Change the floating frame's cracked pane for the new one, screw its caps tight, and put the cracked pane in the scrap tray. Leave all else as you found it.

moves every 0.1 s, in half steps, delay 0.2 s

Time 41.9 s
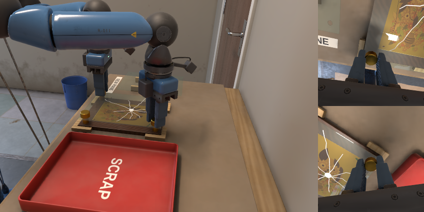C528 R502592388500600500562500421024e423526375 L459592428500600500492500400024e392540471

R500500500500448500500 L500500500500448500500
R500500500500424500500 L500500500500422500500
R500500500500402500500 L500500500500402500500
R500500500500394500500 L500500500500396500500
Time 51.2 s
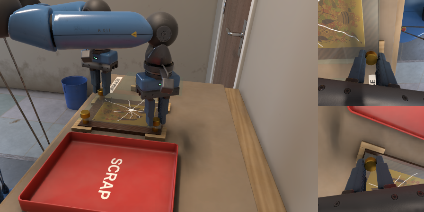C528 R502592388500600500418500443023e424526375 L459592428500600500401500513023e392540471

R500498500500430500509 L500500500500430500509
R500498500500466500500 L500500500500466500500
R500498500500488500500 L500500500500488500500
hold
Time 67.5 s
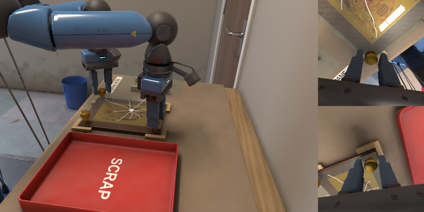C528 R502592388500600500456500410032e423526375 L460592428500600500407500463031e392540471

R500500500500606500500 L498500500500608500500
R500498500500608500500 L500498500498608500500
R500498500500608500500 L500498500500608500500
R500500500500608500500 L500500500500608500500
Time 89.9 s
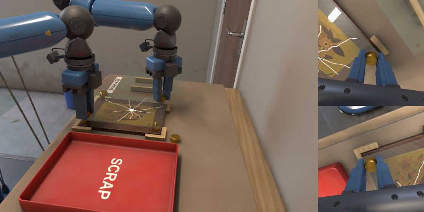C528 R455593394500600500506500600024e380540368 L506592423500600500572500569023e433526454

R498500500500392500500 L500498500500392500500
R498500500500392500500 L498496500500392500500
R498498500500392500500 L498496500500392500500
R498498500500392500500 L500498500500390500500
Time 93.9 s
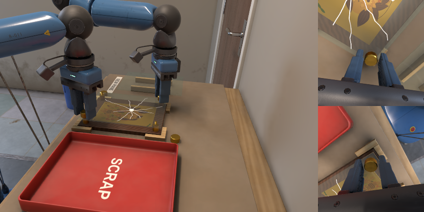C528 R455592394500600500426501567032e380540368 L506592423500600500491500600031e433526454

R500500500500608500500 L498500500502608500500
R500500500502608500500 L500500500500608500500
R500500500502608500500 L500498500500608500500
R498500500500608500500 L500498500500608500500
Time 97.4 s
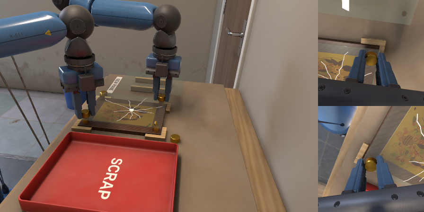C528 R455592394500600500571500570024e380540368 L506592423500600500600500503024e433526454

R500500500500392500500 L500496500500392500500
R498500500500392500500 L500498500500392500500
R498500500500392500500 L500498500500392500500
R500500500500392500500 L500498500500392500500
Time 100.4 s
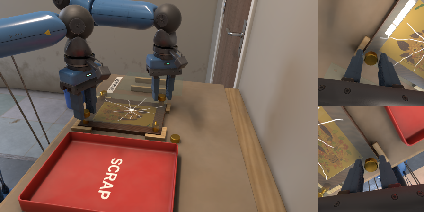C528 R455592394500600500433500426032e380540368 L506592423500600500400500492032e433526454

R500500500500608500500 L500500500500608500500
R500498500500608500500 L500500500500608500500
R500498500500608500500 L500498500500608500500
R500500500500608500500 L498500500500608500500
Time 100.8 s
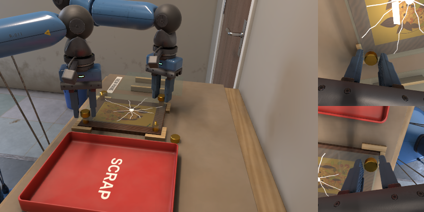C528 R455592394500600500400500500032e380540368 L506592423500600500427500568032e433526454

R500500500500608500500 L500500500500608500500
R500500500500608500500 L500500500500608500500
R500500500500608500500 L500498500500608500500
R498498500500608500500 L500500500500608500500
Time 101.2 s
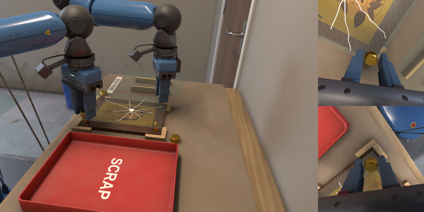C528 R455592394500600500433500574032e380540368 L506592423500600500501500600032e433526454

R498498500500608500500 L500500500500608500500
R500500500502608500500 L500498500500608500500
R500500500502608500500 L498498500500608500500
R500500500500608500500 L498500500500608500500
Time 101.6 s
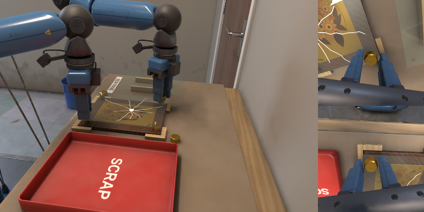C528 R455592394500600500510500600032e380540368 L506592423500600500575500566032e433526454

R500500500500608500500 L500500500500608500500
R500500500500608500500 L500500500500608500500
R500498500500608500500 L500500500500608500500
R500498500500608500500 L500500500500608500500
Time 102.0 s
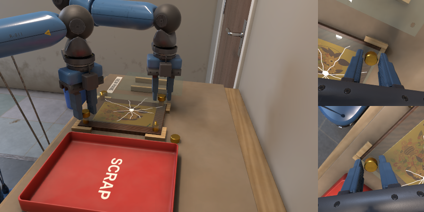C528 R455592394500600500580500560032e380540368 L506592423500600500599500489032e433526454

R498500500500608500500 L500498500500608500500
R498500500500608500500 L500498500500608500500
R500500500500608500500 L500500500500608500500
R500500500500602500483 L500500500500602500483
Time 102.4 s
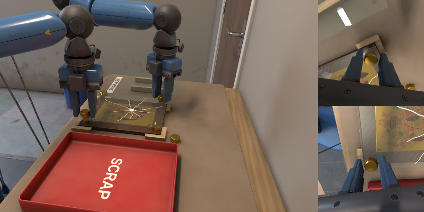C528 R455592394500600500598500481032e380540368 L506592423500600500559500419032e433526454

R500500500500570500500 L500498500500570500500
R500498500500534500500 L500498500500534500500
R500498500500512500500 L500500500500512500500
hold
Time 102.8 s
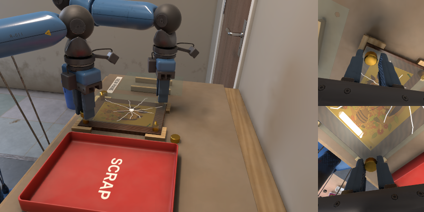C528 R455592394500600500574500433024e380540368 L506592423500600500508500400024e433526454

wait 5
L498502500
R500496500
hold
hold
R500498500500474500500 L498502500500472500500
R500498500500444500500 L498502500500442500500
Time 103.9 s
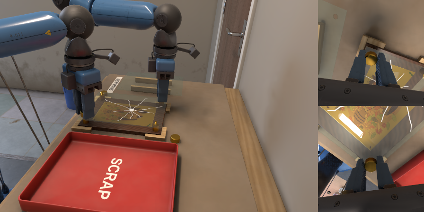C528 R455592394500600500573500432024e380540368 L506592423500600500507500400023e433526454

R498496500500418500500 L498502500500418500500
R498496500500400500500 L498502498500400500500
R500496500500394500500 L500502498500394500500
R500496500500392500500 L500502498500392500500
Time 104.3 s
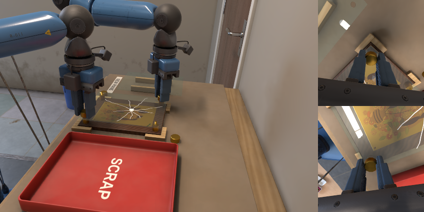C528 R455592394500600500599500485024e380540368 L506592423500600500562500421023e433526454

R500498500500392500500 L500502500500390498500
R500498500500392500500 L500502500500390498500
R500496500500392500500 L500502498500390500500
R500496500500392500500 L500502498500390500500
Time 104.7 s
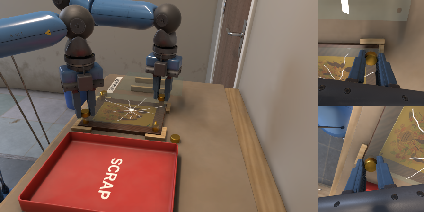C528 R455592394500600500578500562024e380540368 L506592423500600500600500492023e433526454

R498498500500392500500 L500502498500392500500
R498498500500392500500 L500502498500392500500
R500498500500392500500 L500502500500390498500
R500498500500392500500 L500502500500390498500
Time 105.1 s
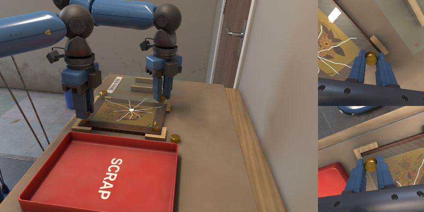C528 R455592394500600500506500600024e380540368 L506592423500600500573500569023e433526454

R500496500500392500500 L500502500500390500500
R500496500500392500500 L500502500500390500500
R500498500500390500500 L500502500500390500500
R498498500500390500500 L500502500500392500500
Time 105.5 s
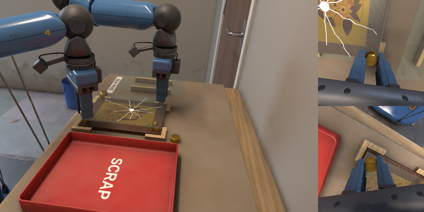C528 R455592394500600500430500572024e380540368 L506592423500600500498500600023e433526454

R500496500500392500500 L500502500500392500500
R500498500500392500500 L500502500500390500500
R500498500500392500500 L500502500500390500500
R500498500500392500500 L500502500500390500500
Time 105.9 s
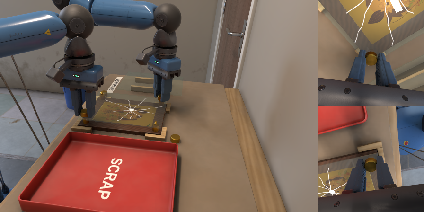C528 R455592394500600500400500496024e380540368 L506592423500600500424500566023e433526454

R500496500500392500500 L500502500500390500500
R500496500500392500500 L500502500500392500500
R500498500500392498500 L500502500500392500500
R500498500500398498510 L500502500500396500510
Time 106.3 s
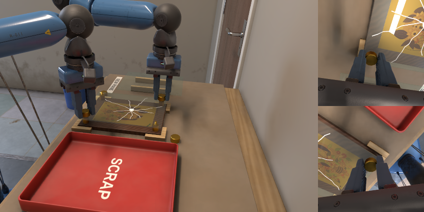C528 R455592394500600500436500423024e380540368 L506592423500600500401500488023e433526454

R500498500500430500508 L500502500500428500509
R500496500500466500500 L498502500500464500500
R500498500500488500500
L500500500
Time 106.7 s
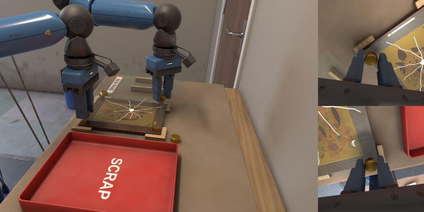C528 R455592394500600500485500401034e380540368 L506592423500600500422500438033e433526454

hold
hold
L500498500500498500500
hold
hold
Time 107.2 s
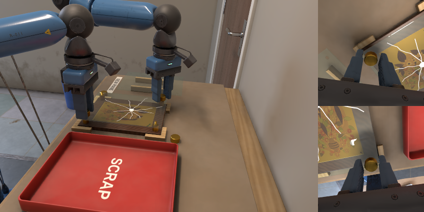C528 R455592394500600500486500401032e380540368 L506592423500600500422500437032e433526454

hold
hold
R498498500500526500500 L500500500500528500500
R500498500500556500500 L500500500500558500500
R500500500500582500500 L500500500500582500500
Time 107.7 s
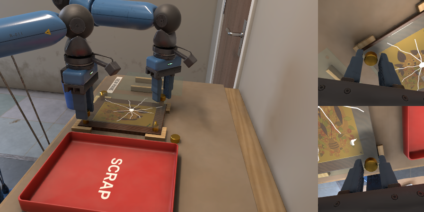C528 R455592394500600500478500403032e380540368 L506592423500600500417500444032e433526454

R500500500500600500500 L500500500500600500500
R500500500500606500500 L500498500500606500500
R500500500500608500500 L498498500500608500500
R498500500500608500500 L498500500500608500500
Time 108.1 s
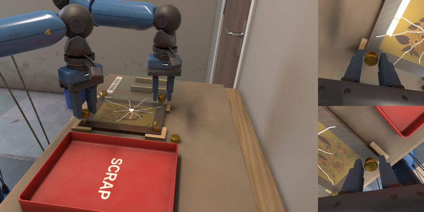C528 R455592394500600500419500441032e380540368 L506592423500600500401500512032e433526454

R498498500500608500500 L500500500500608500500
R500498500500608500500 L500500500500608500500
R500500500500608500500 L500500500500608500500
R500500500500608500500 L500500500500608500500
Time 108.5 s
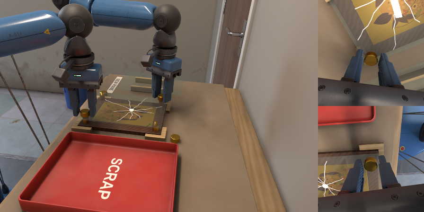C528 R455592394500600500402500521032e380540368 L506592423500600500443500582032e433526454

R500500500500608500500 L500498500500608500500
R500500500500608500500 L500498500500608500500
R500500500500608500500 L500500500500608500500
R500500500500608500500 L500500500500608500500
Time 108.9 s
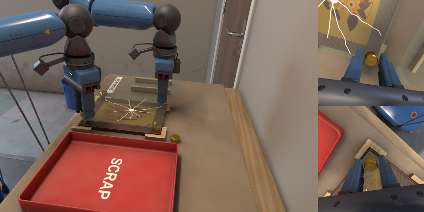C528 R455592394500600500450500586032e380540368 L506592423500600500522500598032e433526454

R500498500500608500500 L498498500500606500500
R500498500502608500500 L498498500500608500500
R500500500502608500500 L500500500500608500500
R498500500500608500500 L500500500500608500500
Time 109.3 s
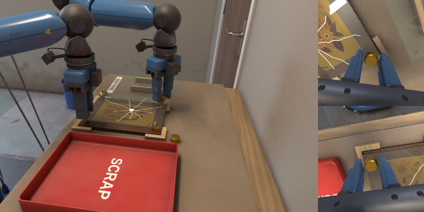C528 R455592394500600500530500595032e380540368 L506592423500600500587500549032e433526454

R498500500500608500500 L500500500500608500500
R500500500500608500500 L500500500500608500500
R500500500500608500500 L500498500500608498500
R500498500500608500500 L500498500500608498500
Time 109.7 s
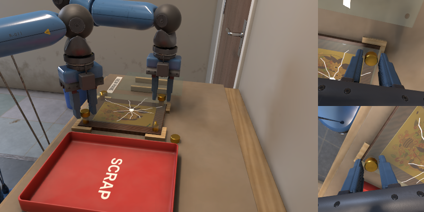C528 R455592394500600500591500542032e380540368 L506592423499600500595500469032e433526454

R500498500500608500500 L500500500502608500500
R500500500500608500500 L500500500502608500500
R500500500500602500483 L500500500500602500483
R500500500500570500500 L500500500500570500500
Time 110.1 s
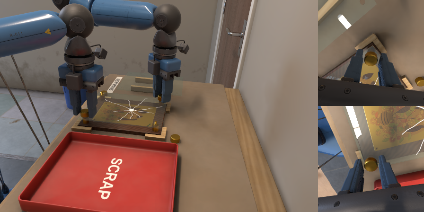C528 R455592394500600500592500460032e380540368 L506592423500600500541500409032e433526454

R498498500500534500500 L500498500500534500500
R498498500500512500500 L498498500500512500500
hold
hold
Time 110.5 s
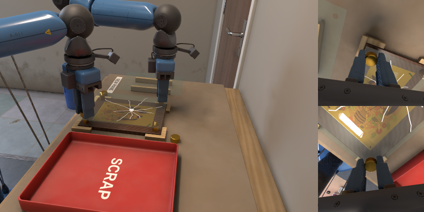C528 R455592394500600500573500432024e380540368 L506592423500600500507500400024e433526454

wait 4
L498496500
hold
hold
R500498500500474500500 L498496498500474500500
R500498500500442500500 L498496498500444500500
R500498500500418500500 L498498500498418500500
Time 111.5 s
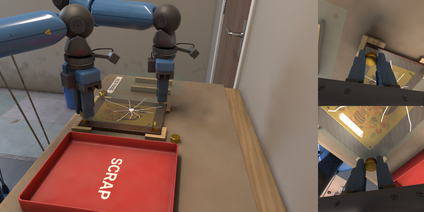C528 R455592394499600500578500438023e380540368 L506592423500600501516500401024e433526454

R500498500502402500500 L500498498498400500500
R500498500502394500500 L500496498500392500500
R500498500500392500500 L500496498500392500500
R500498500500392500500 L498496500500392500500
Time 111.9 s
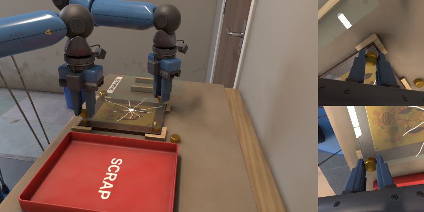C528 R455592394500600500600500505023e380540368 L506592423500600500577500436024e433526454

R500498500500390500500 L498496500500392500500
R500498500500392500500 L498498500500392500500
R498498500500392500500 L500498498500392500500
R498498500500392500500 L500496498500392500500
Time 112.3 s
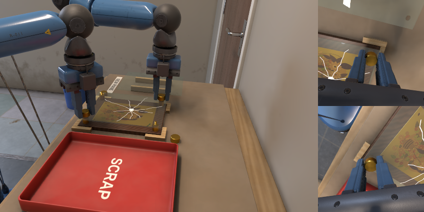C528 R455592394500600500564500577023e380540368 L506592423500600500599500514024e433526454

R500498500500392500500 L500496500500392500500
R500498500500392500500 L498496500500392500500
R498498500500392500500 L498496500500392500500
R498498500500392500500 L498498500500392500500
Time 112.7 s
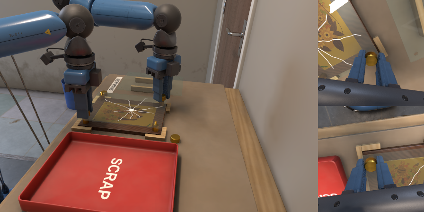C528 R455592394500600500485500599023e380540368 L506592423500600500556500583024e433526454

R500498500500392500500 L500498500500392500500
R500498500500392500500 L500496500500392500500
R500498500500392500500 L500496500500392500500
R498498500500390500500 L500498500500390500500
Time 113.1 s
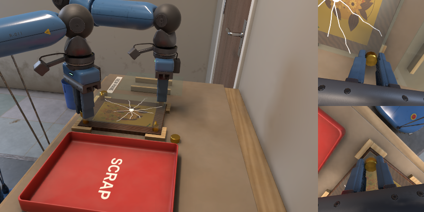C528 R455592394500600500417500556023e380540368 L506592423500600500477500597024e433526454

R498498500500392500500 L498498500500392500500
R498498500500392500500 L498496500500392500500
R498498500500392500500 L498496500500392500500
R498498500500392500500 L498496500500392500500
